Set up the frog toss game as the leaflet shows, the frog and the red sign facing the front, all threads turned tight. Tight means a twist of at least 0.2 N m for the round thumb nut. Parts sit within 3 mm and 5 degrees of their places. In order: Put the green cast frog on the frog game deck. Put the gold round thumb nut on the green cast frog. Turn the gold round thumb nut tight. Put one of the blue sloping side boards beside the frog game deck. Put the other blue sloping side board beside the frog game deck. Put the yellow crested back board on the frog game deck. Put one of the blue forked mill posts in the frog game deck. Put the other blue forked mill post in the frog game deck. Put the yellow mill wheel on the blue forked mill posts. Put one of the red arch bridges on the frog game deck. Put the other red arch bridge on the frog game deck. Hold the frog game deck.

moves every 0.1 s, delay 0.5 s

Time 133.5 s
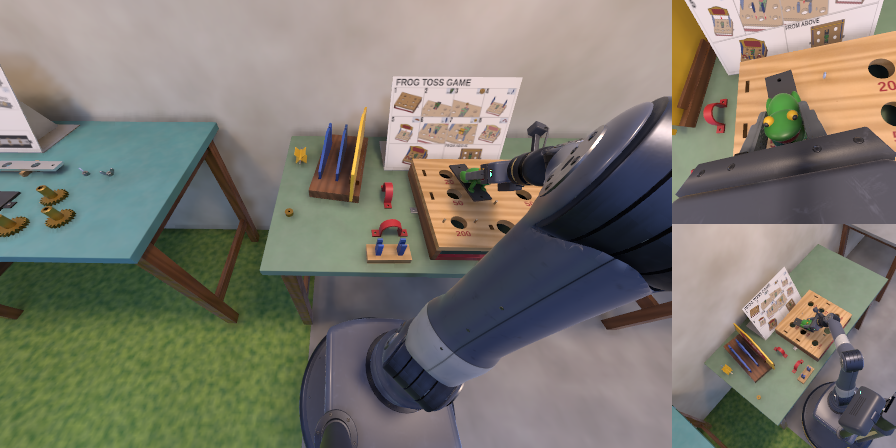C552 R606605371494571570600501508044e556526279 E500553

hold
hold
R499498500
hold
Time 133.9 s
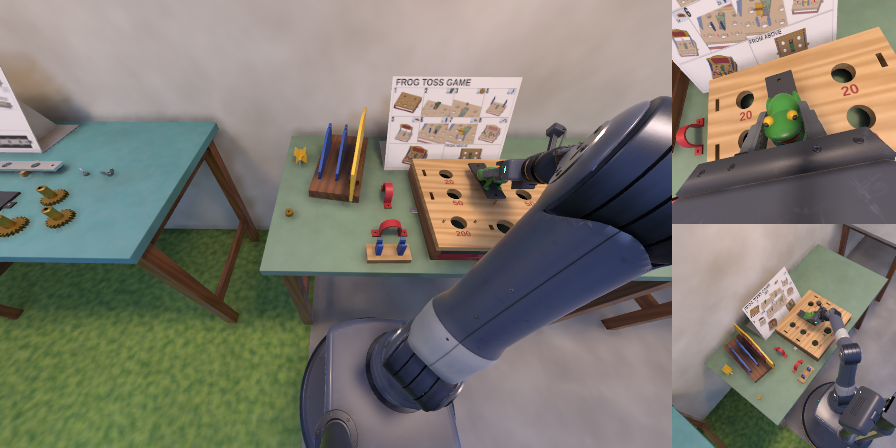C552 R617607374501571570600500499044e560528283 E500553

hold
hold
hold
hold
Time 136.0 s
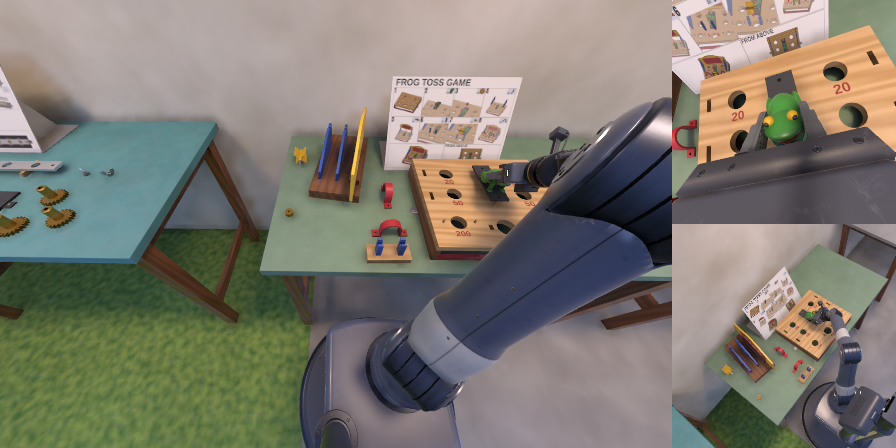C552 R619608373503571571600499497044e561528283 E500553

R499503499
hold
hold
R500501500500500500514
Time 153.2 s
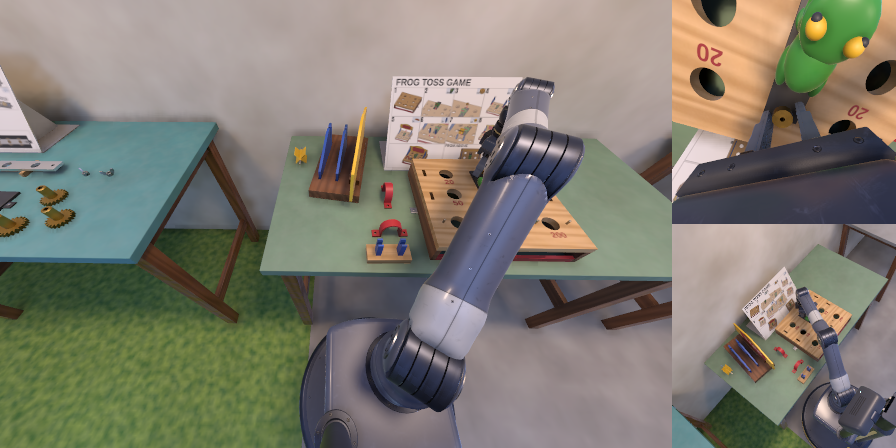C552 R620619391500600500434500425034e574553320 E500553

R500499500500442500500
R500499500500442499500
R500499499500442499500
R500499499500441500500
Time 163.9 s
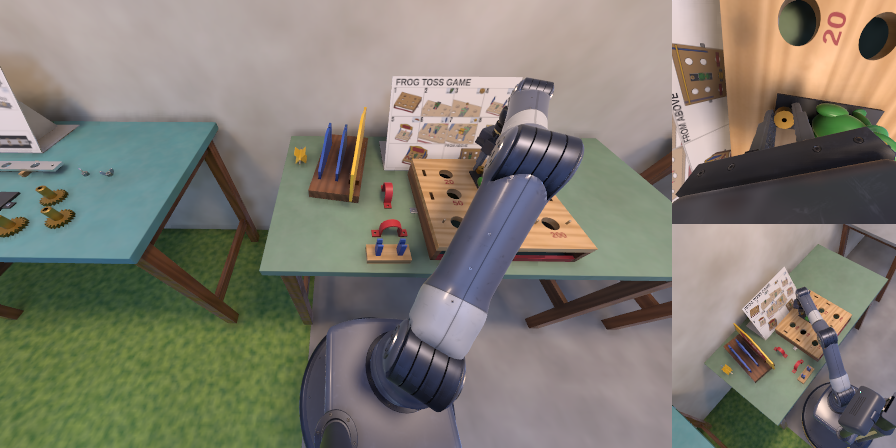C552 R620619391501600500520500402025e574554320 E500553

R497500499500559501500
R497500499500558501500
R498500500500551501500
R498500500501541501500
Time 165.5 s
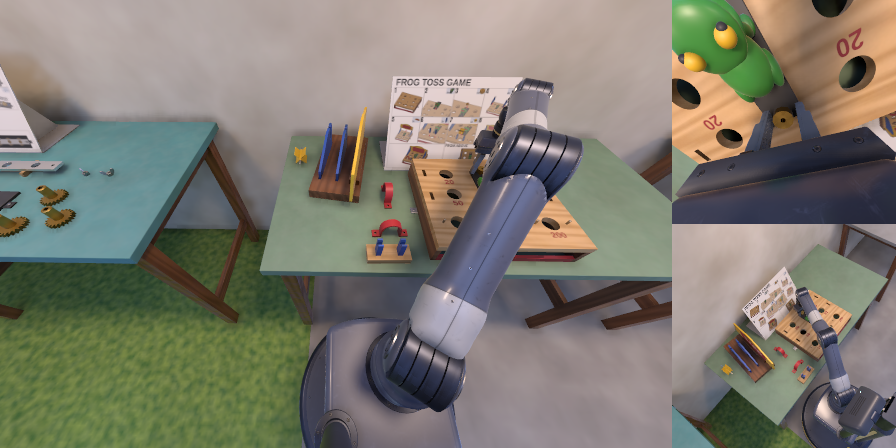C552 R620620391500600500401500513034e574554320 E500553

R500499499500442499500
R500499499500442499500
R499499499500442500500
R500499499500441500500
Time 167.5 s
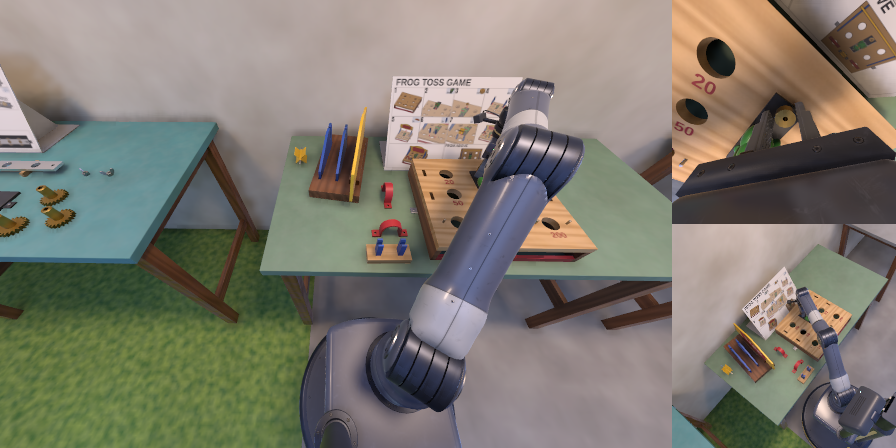C552 R620620390500600500542500591034e574553320 E500553

R500499499501466500500
R500500499501489500500
hold
hold
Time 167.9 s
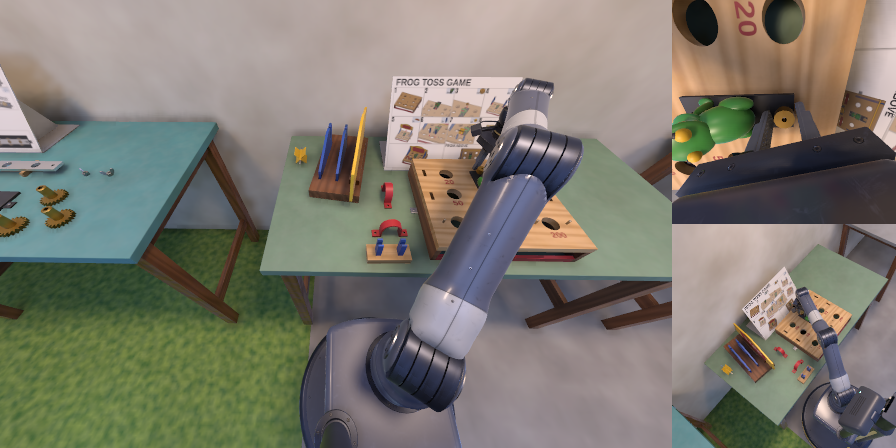C552 R620620391500600500456500590034e574554320 E500553

hold
R500500499500525500500
R500500499500549500500
R500500499500558500500
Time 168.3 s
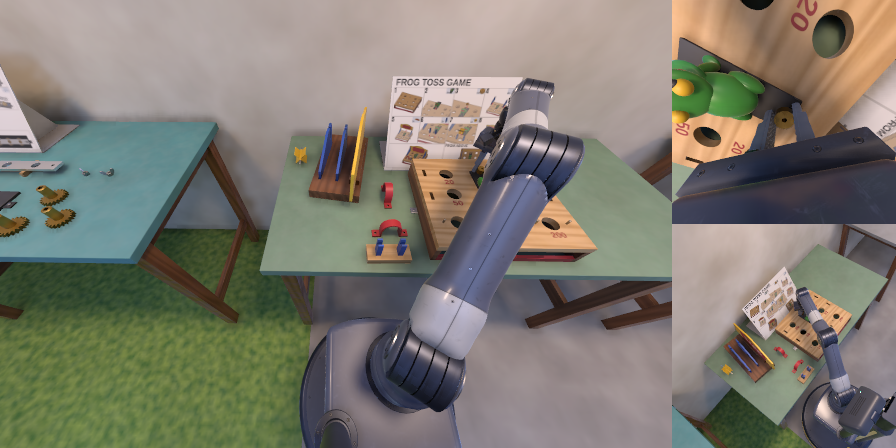C552 R620619391500600500431500573026e574553320 E500553

R500500499500559500500
R500500499500559500500
R500500498500559501500
R500500498500559501500
R500500498500559501500
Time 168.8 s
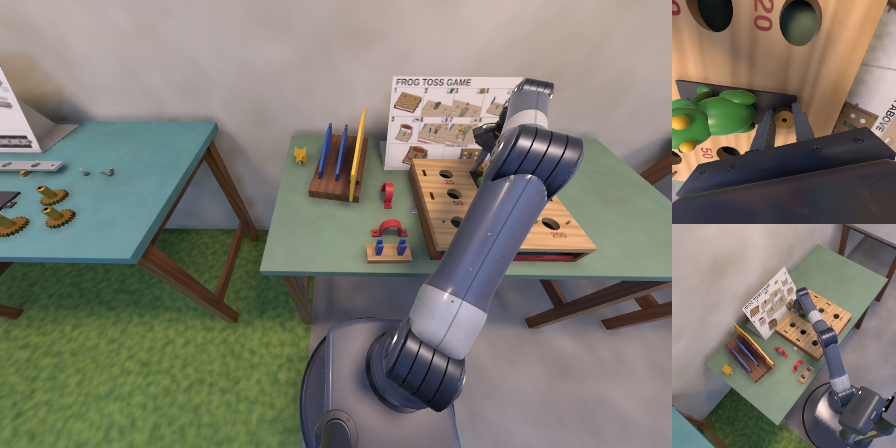C552 R620619391500600500483500599026e574553320 E500553

R500500497500559500500
R499500497500558501500
R499500497500559501500
R499500497500559501500
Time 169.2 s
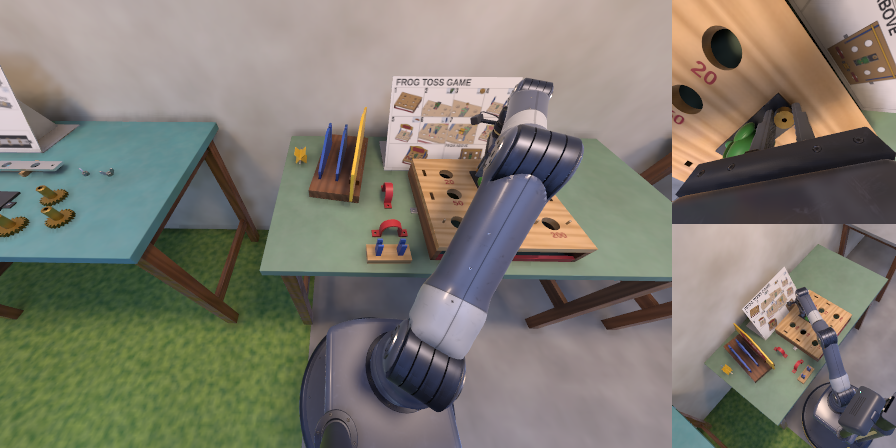C552 R620620391500600500566500576026e574554320 E500553

R498500497499559501500
R498500497500558502500
R498500497500558502500
R498500497500559502500
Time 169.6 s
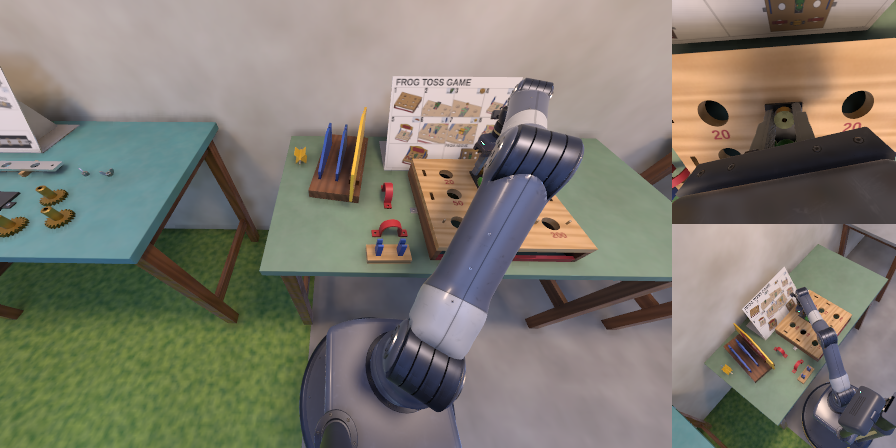C552 R620620391501600501600499497026e574553320 E500553

R497500497500559501500
R497500498500558501500
R497500498500558501500
R497500498501559501500
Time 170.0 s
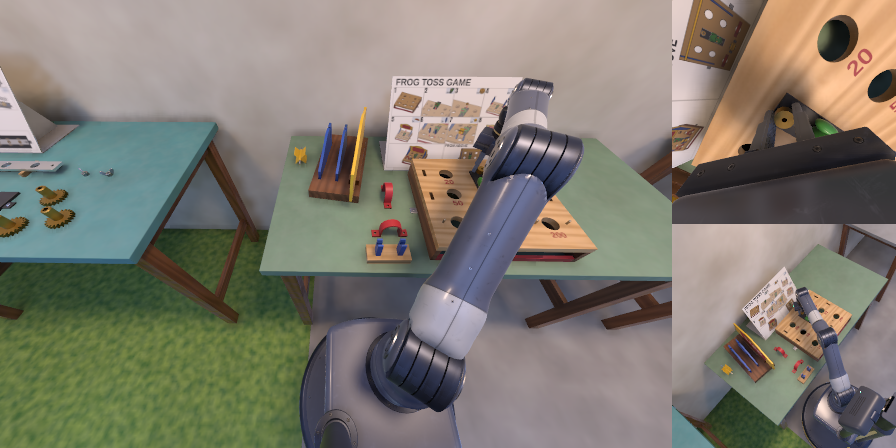C552 R620620391501600500560500420026e574554320 E500553

R497500499501558501500
R497500499501558501500
R497500499501558501500
R497500499501558501500
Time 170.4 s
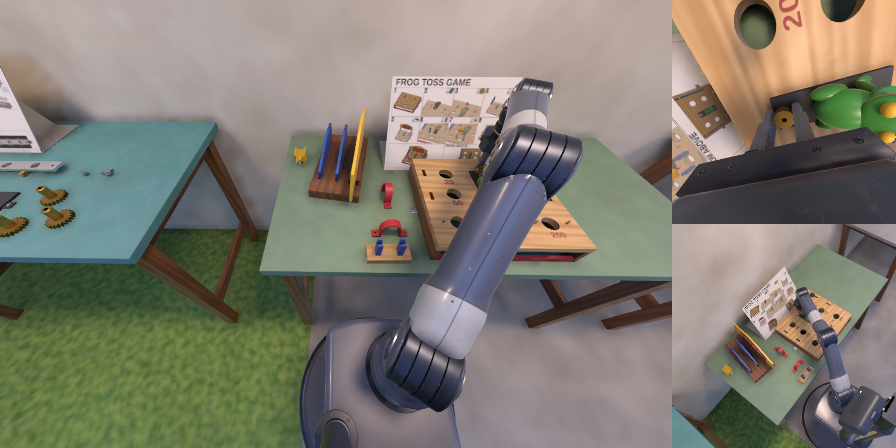C552 R620620391501600500475500403026e574554320 E500553

R498500500501551501500
R498500500500541501500
R498500500500529501500
R498500500500520501510
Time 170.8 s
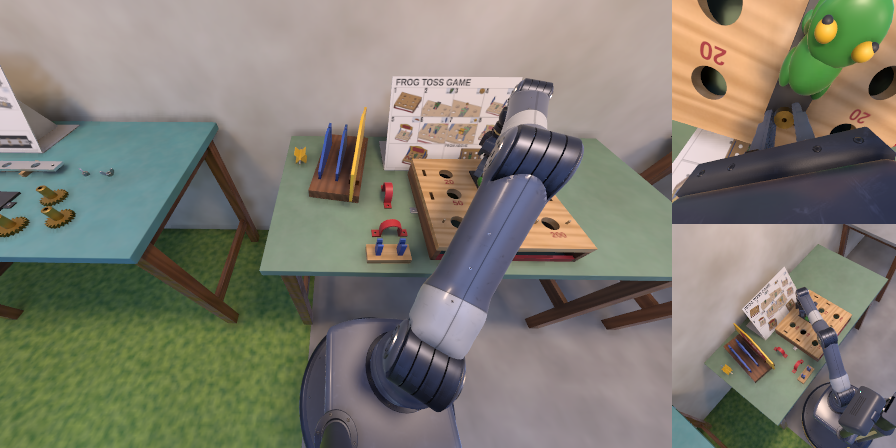C552 R620620390501600500409501458026e574554320 E500553

R498500500500510501508
hold
R500499499
R500499499501496500500
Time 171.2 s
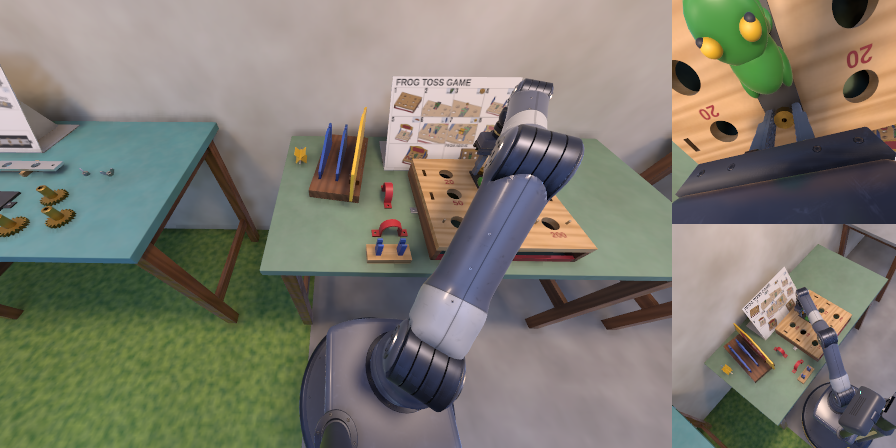C552 R620620390501600500402501520026e574553320 E500553

R500499499501476500500
R500499499500456500500
R500499499500446499500
R500499499500444499500
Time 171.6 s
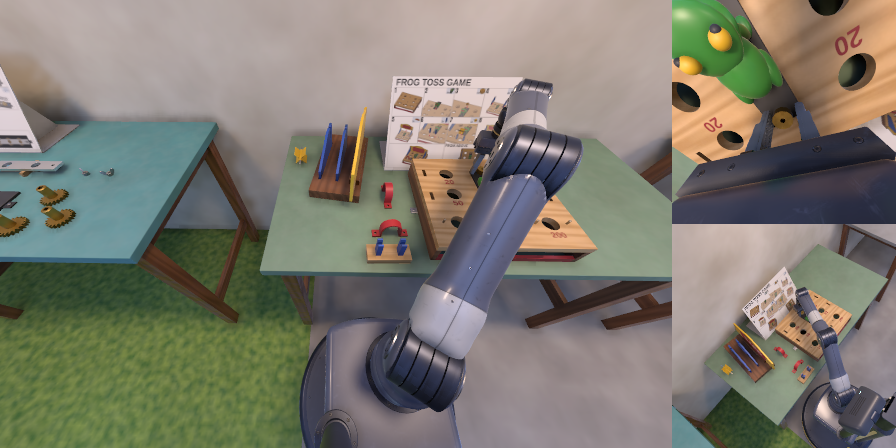C552 R620620391500600500404500529034e574554320 E500553

R499499499500445500500
R499499500500444500500
R500499500500444500500
R500499499500445500500
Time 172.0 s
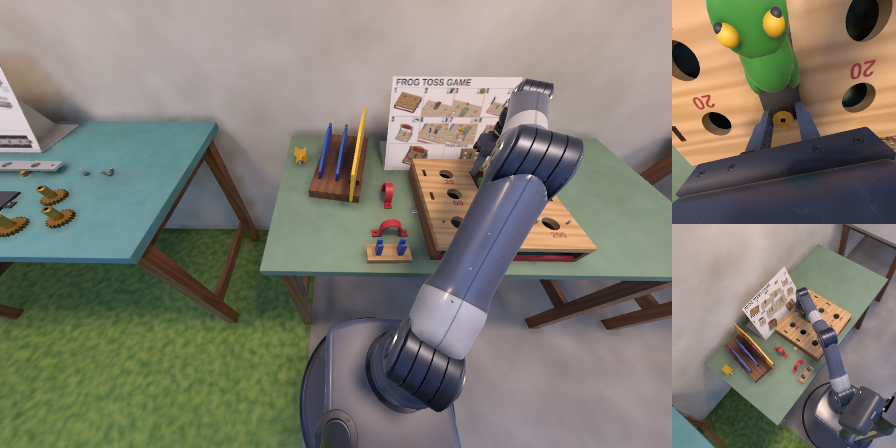C552 R620620390500600500404500473034e574553320 E500553

R500499499500445500500
R500499499500444499500
R500500499500444499500
R499499499500444500500
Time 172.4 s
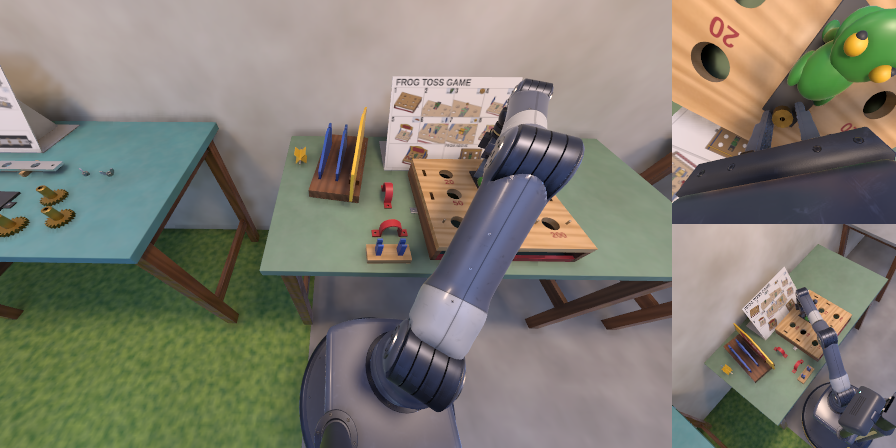C552 R620620391500600500456500410034e574554320 E500553

R500499499500445500500
R500499499500445500500
R500499499500444500500
R500499499500444500500
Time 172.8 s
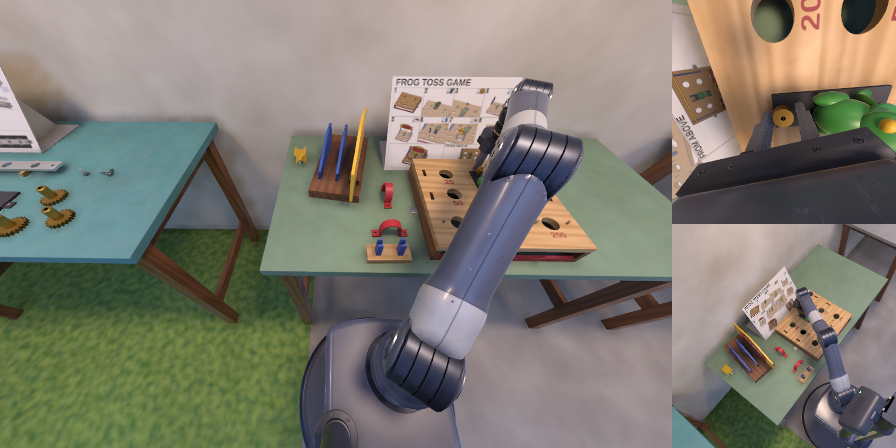C552 R620620391501600500538500407034e574553320 E500553

R500500499500445499500
R499500499500444499500
R499499500500444500500
R500499500500445500500
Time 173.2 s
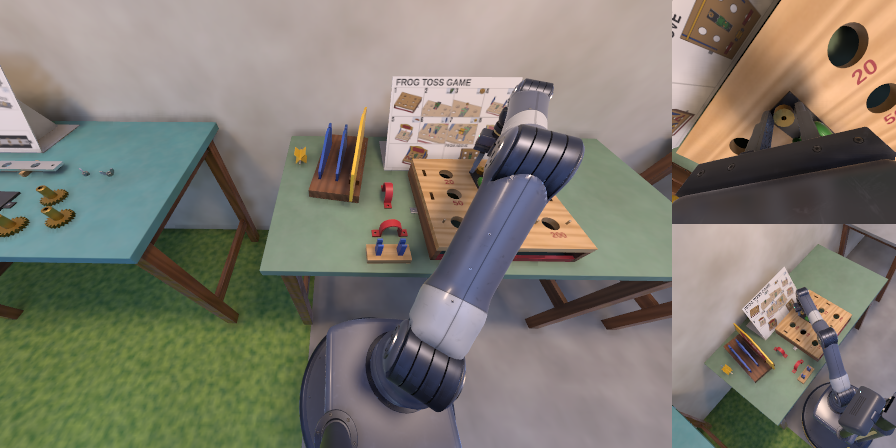C552 R620620391500600500594500467034e574554320 E500553

R500499499500445500500
R500499499500448499466
R500499499500468499500
R499499499500489500500
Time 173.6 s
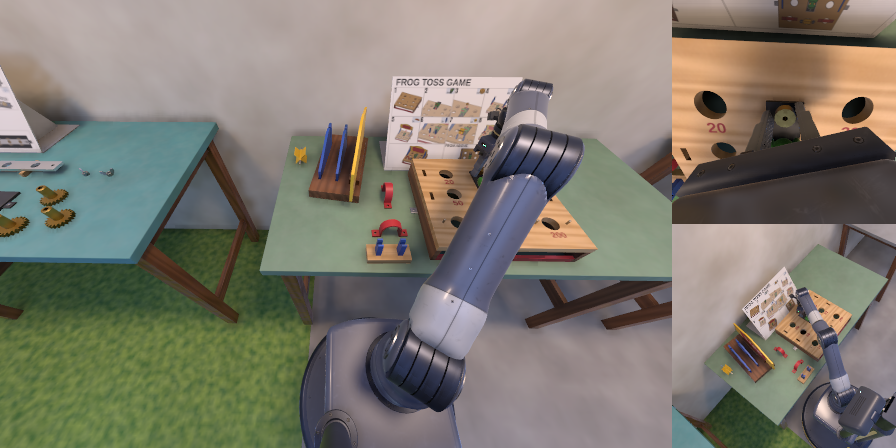C552 R620620391500600500587500548034e574554320 E500553

hold
hold
hold
R499499498500524501500
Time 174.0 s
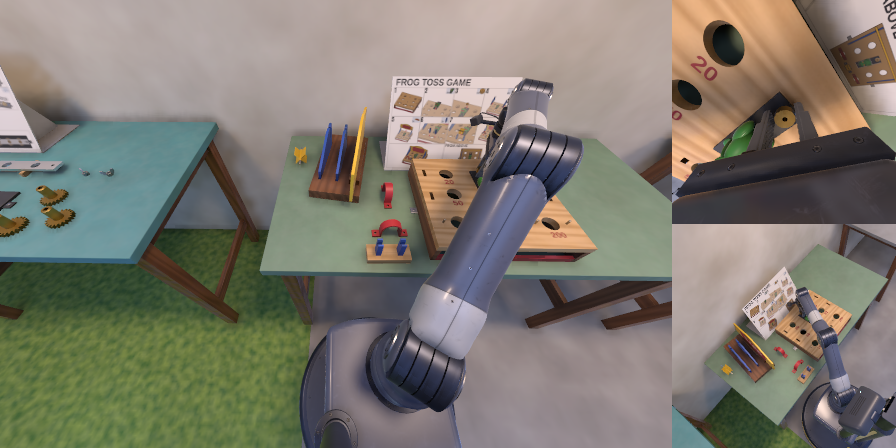C552 R620620391501600500536500593027e574554320 E500553

R499499498500547501500
R499499498500556501500
R499499498500557501500
R499499498500557501500
R498499498500557501500
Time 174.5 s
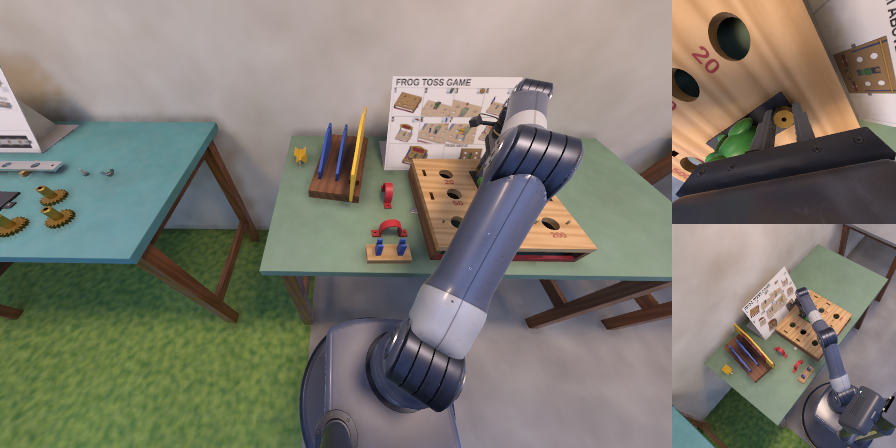C552 R620620391500600500539500592026e574554320 E500553

R498499498500558501500
R498499498500558501500
R498499498500557501500
R498499498501556501500
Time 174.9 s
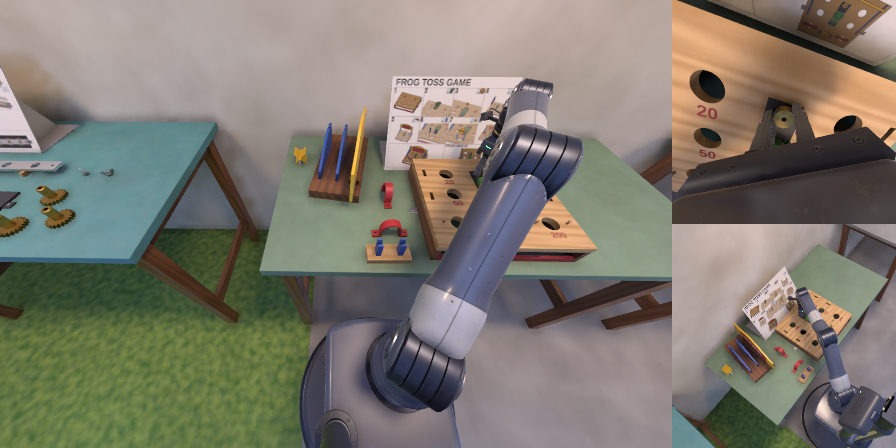C552 R620620391500600500594500535026e574554320 E500553

R498499498501557501500
R498499498500558501500
R498499498500557501500
R498499498501557501500
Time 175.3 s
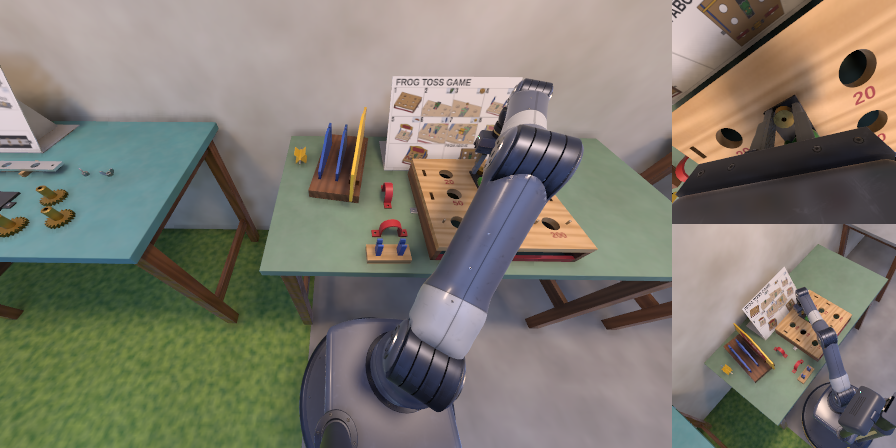C552 R620620391501600500588499452026e574554320 E500553

R498499498501557501500
R500499498500555501500
R500499498500543501500
R500499497500529500500
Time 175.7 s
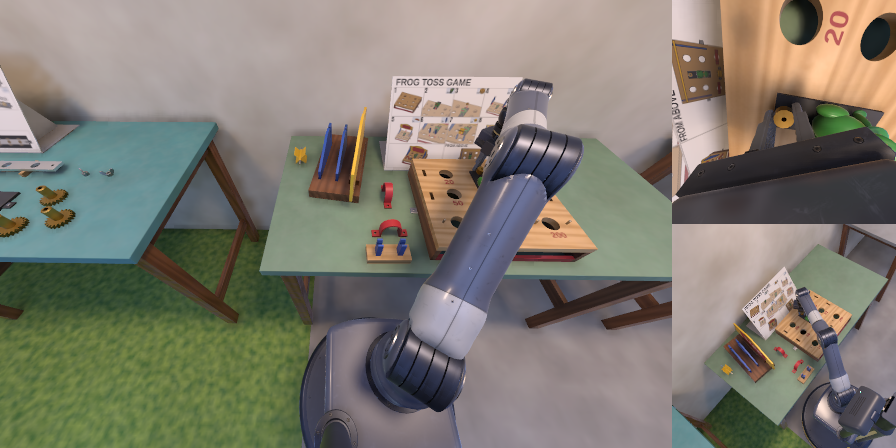C552 R620620391501600500523499403026e574554320 E500553

R500499497500519500500
R499499497500512500500
hold
R499499498499503500500
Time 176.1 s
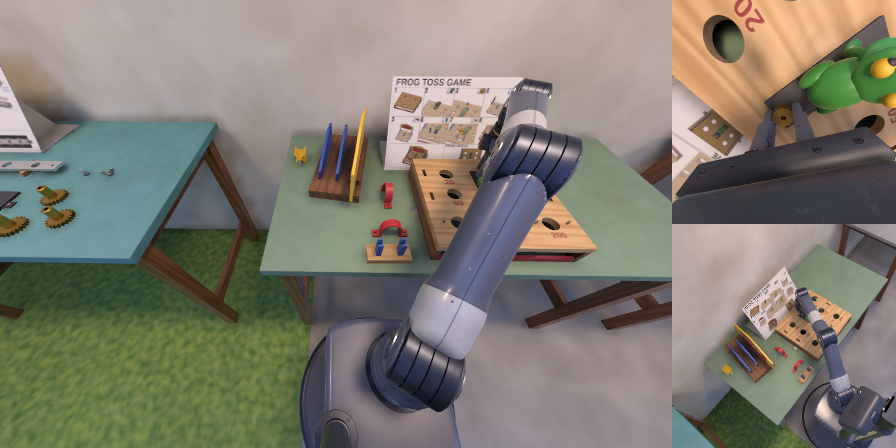C552 R620620391500600500447500415026e574554320 E500553

hold
hold
hold
hold
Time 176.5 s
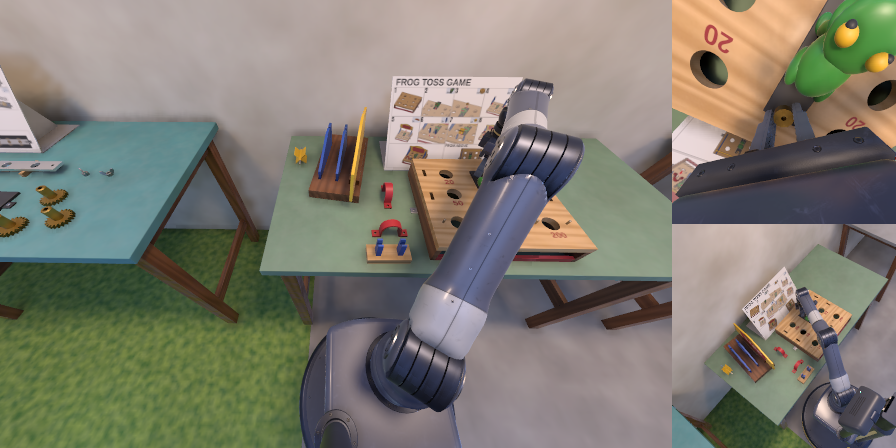C552 R620620391500600501429501430026e574553320 E500553

hold
R499499497500501501514
hold
hold
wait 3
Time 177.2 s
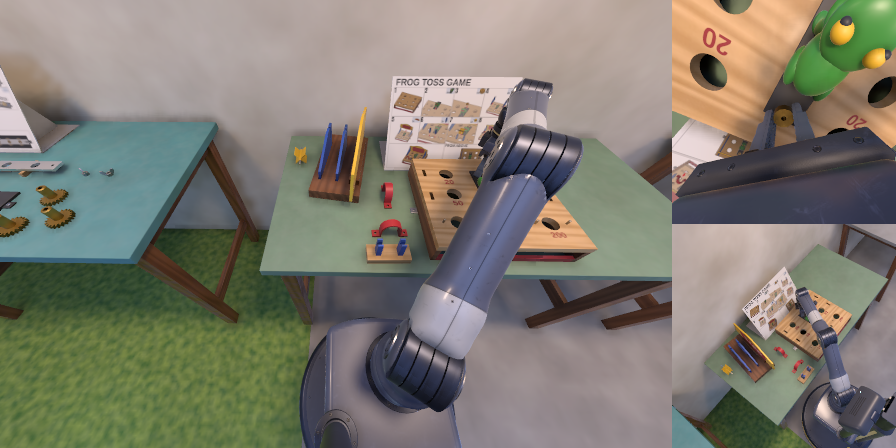C552 R620620391500600500428500430026e574554320 E500553

R500490500
R499482500
R495481501500498499500
R488483503501496498500
R476482507502491496500
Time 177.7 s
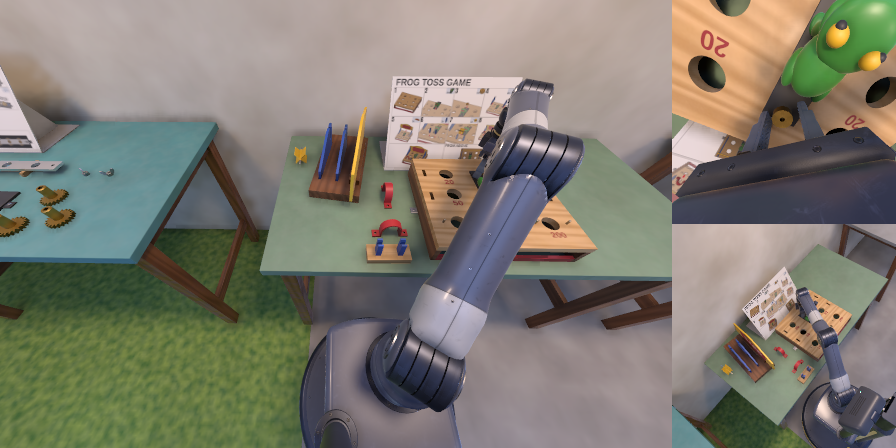C552 R620620390500600500428500431040e574553320 E500553

R466480510502486493500
R455477513503481491500
R448474515504477490500
R443472515504476489500
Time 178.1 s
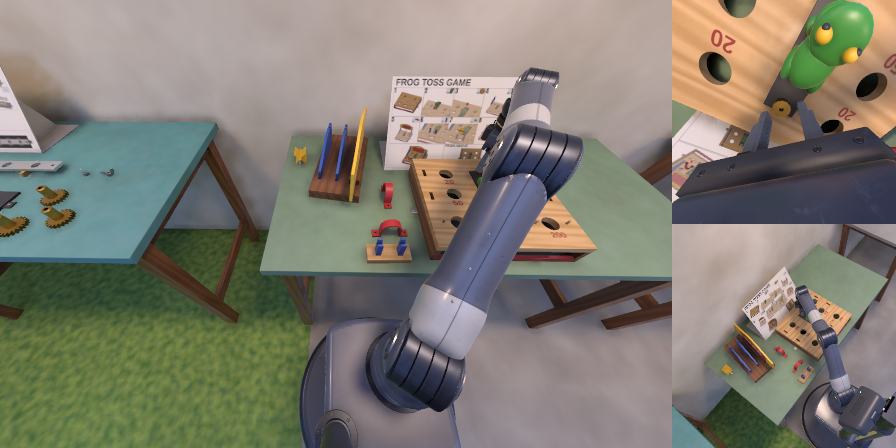C552 R617613392501600500430501429040e572552320 E500553

R443473514504477489500
R443473514505477489500
R443472513505477490497
R442472511504477490500
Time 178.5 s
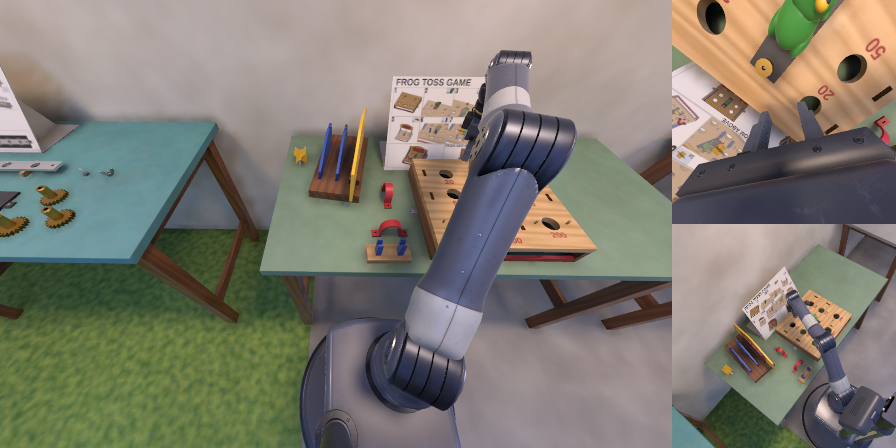C552 R599603398513599507453512413040e559544316 E500553

R441473510504477489500
R440475510504477489500
R439478509504476489500
R438482509504474489500
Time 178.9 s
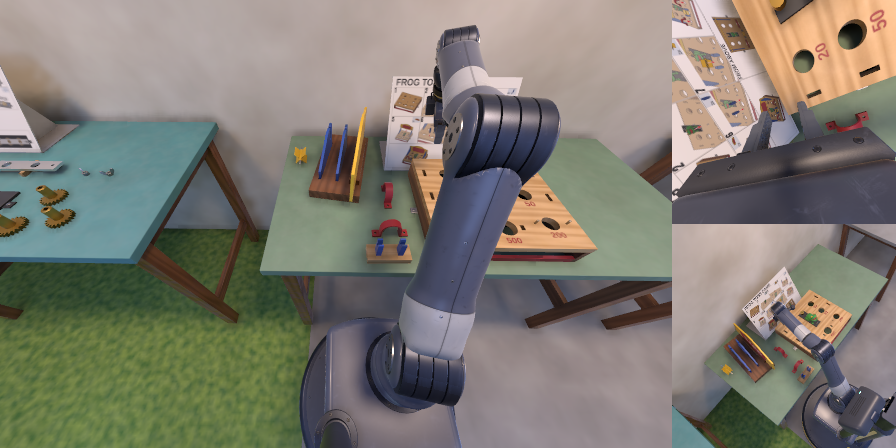C552 R574591405525595520489523403037e546537310 E500553

R437488509503473488497
R437498510503471487500
R438509511504470486500
R442522513504469486500
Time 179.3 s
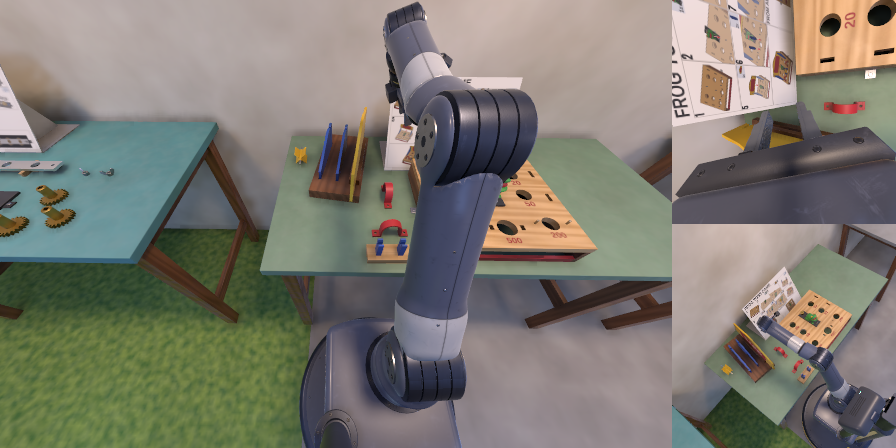C552 R548580410531588535528526408037e535534306 E500553

R447533514503469486500
R455540513504471487500
R463542512504474489500
R474536509502480492500
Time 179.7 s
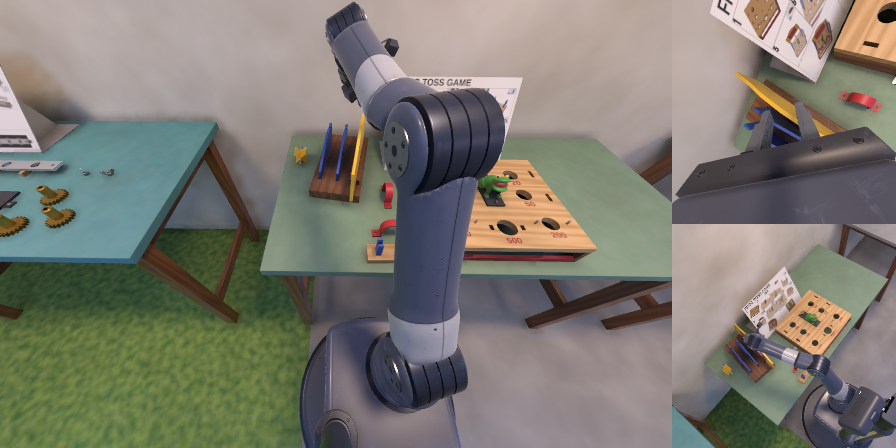C552 R520579416530580552569520430034e526534304 E500553

R483528507502487495500
R492517505501493498500
R497510502500497500500
R500503500
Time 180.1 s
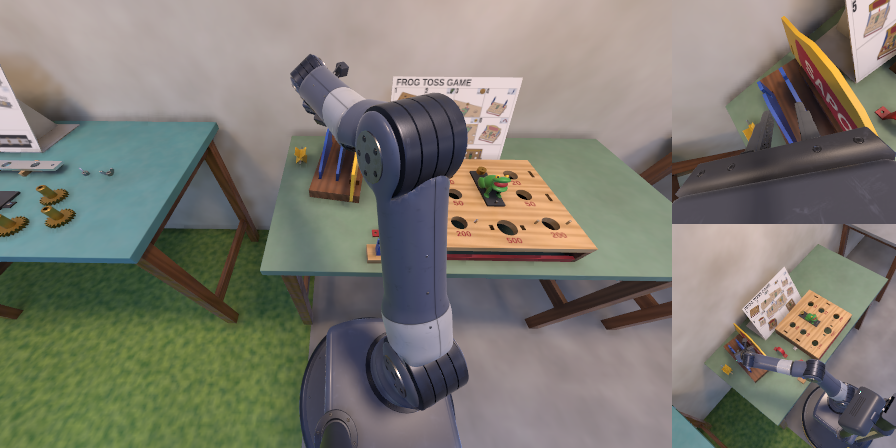C552 R500596422519572566595505468034e520537307 E500553

hold
hold
hold
hold
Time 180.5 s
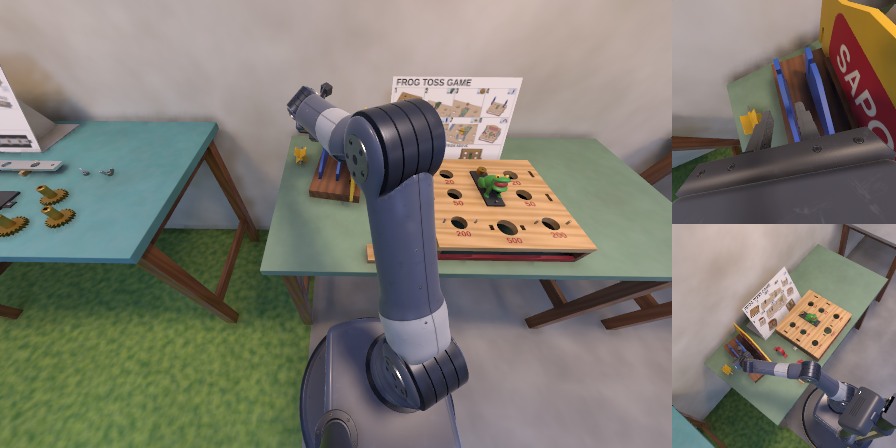C552 R494605425514571569598500481034e518539310 E500553

R503499500
hold
hold
hold
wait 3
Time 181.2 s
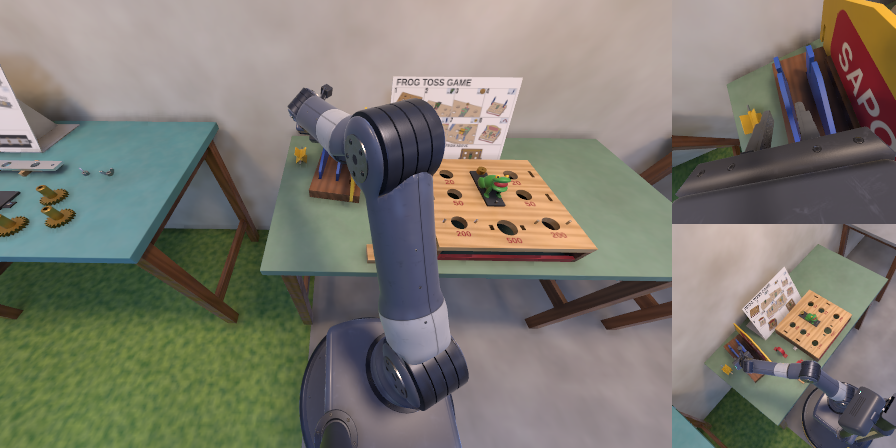C552 R495605425513571569598500480034e518539310 E500553

R504503505501500499500
R506508512
R506516517500500499500
R505521518
R504520516
R503515513
R503509508
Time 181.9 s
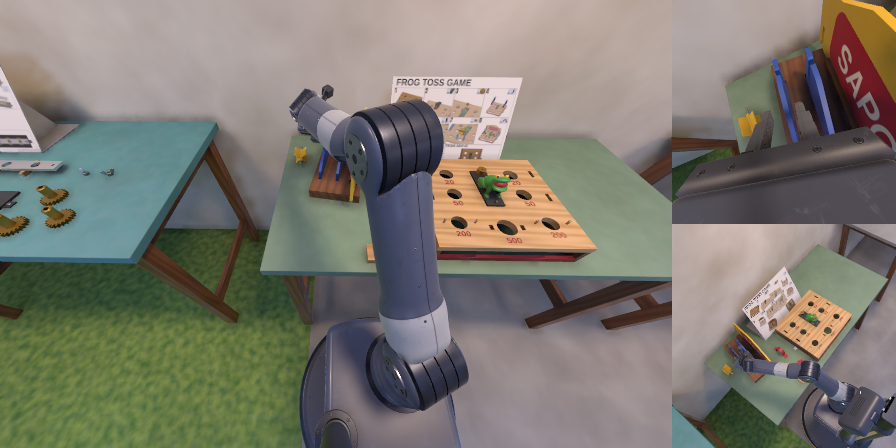C552 R496607428514570570598500480034e518541312 E500553

R502505505
hold
hold
R501498499500500500466
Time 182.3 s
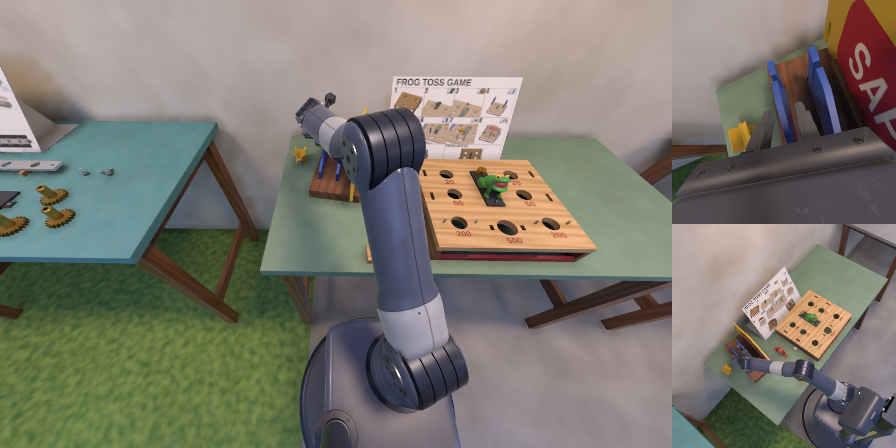C552 R498616435515571569598499480034e517547319 E500553

hold
R501499499
hold
hold
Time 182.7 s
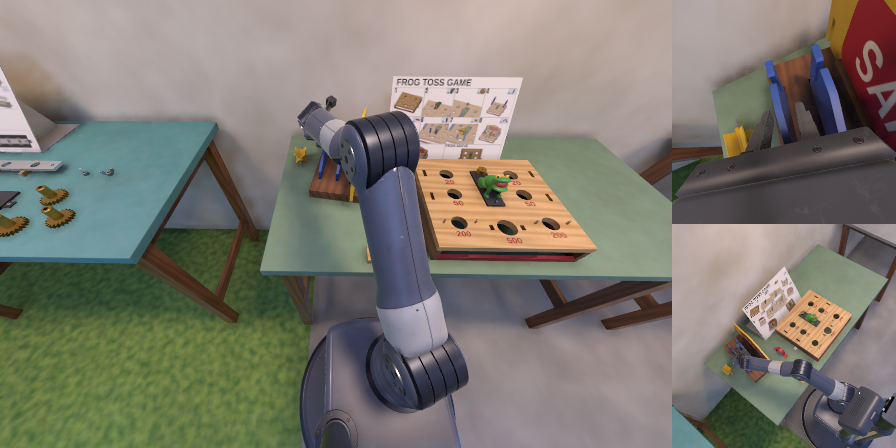C552 R498617437515571569598499480034e516548321 E500553

hold
hold
hold
R501491499
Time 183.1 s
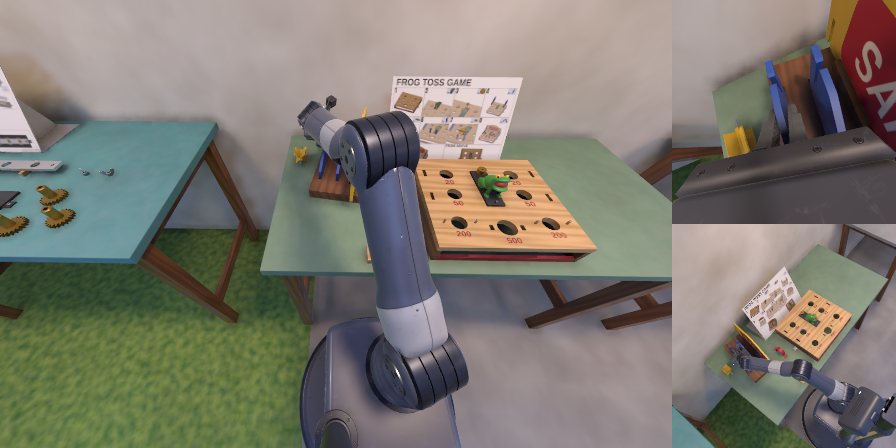C552 R498617437515571569598499481009e516548321 E500553

R501482499
R501476499
R501474499
R502467498
R504461498
R508452499
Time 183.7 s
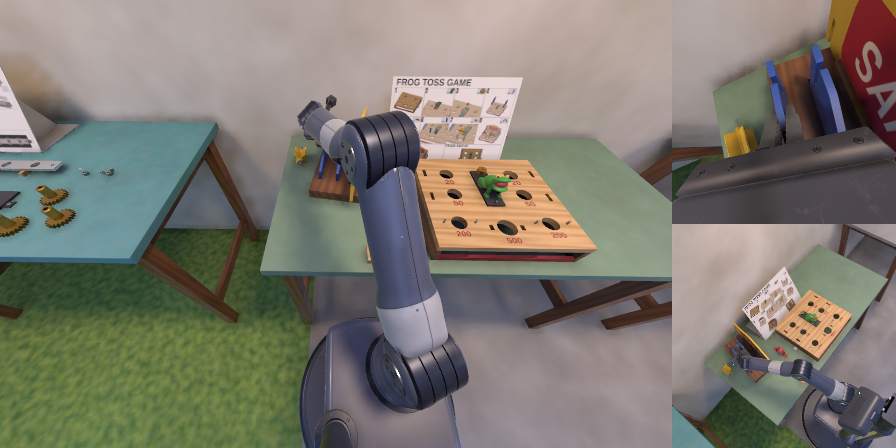C552 R498615436515571569598499481008e517547320 E500553

R514445498
R522442497500499500500
R530443497500498500500
R538449496
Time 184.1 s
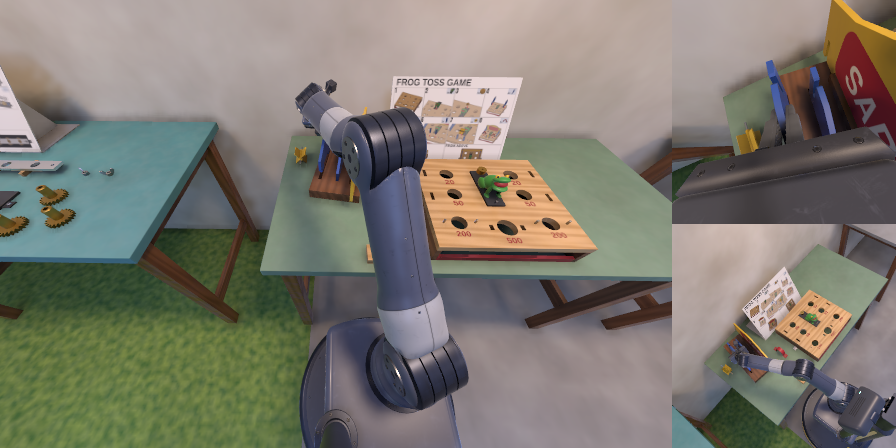C552 R498602436515571569598499480008e518545317 E500553

R547456495501499500500
R554466494501498500500
R558474493
R561482492500499500500
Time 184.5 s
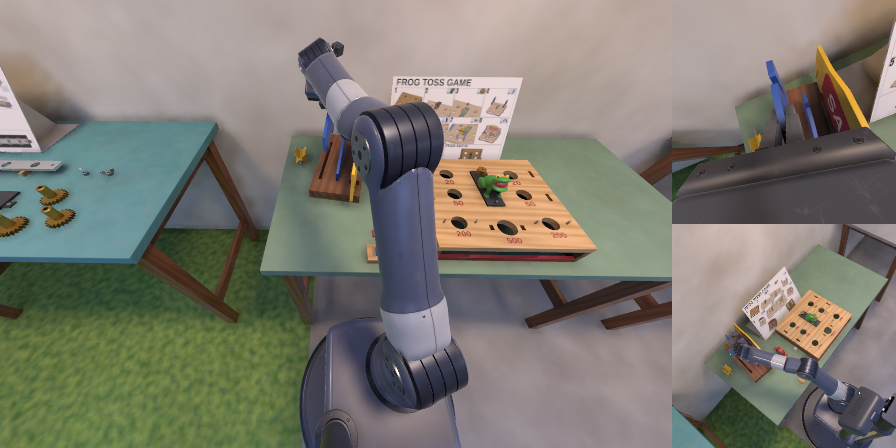C552 R506579436514571569598499481008e523541314 E500553

R562490491500498500500
R564496491
R564501490500499500500
R564505490
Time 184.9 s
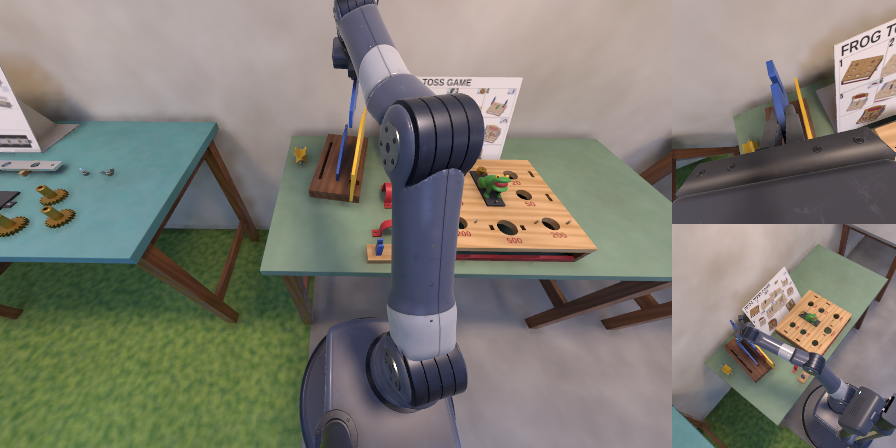C552 R526562433512570570599499484008e532536309 E500553

R564507489500499499500
R562510489
R561512488501499500500
R561515487500499500500
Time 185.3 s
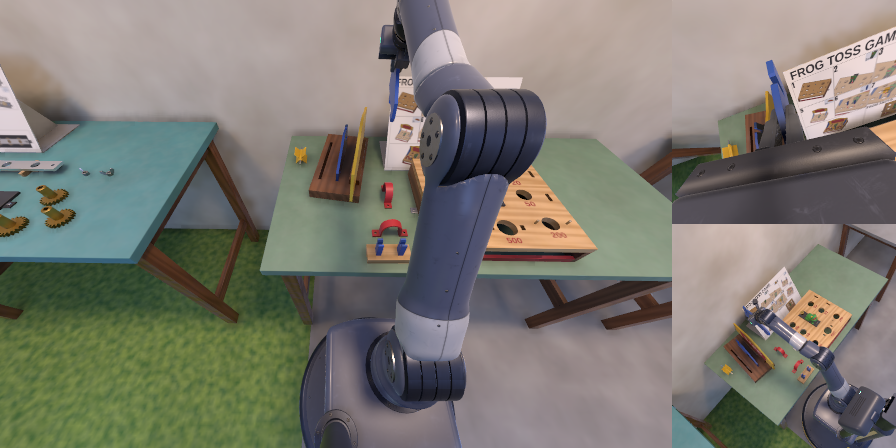C552 R553559429510570570599499487008e542534305 E500553

R561516486500499500500
R560518486500499500500
R560519485500499500500
R558520484500499500500
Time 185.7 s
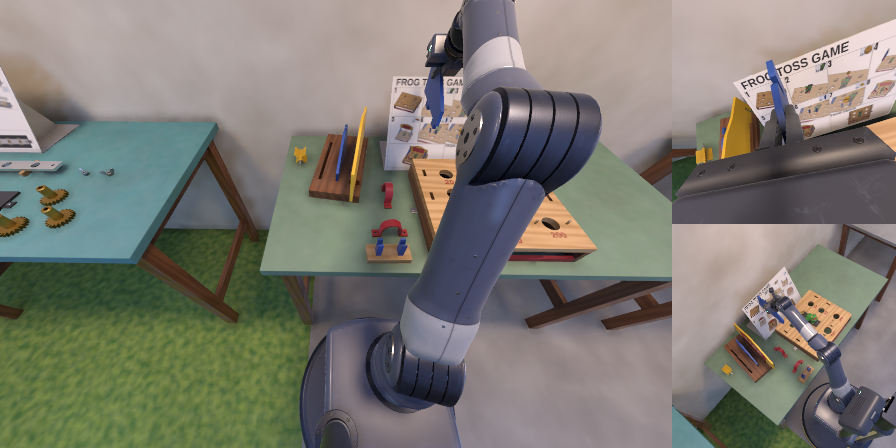C552 R581563424509570570599499488008e552534303 E500553

R558521482500499499500
R556522481500499499500
R555523479500498500500
R554524478
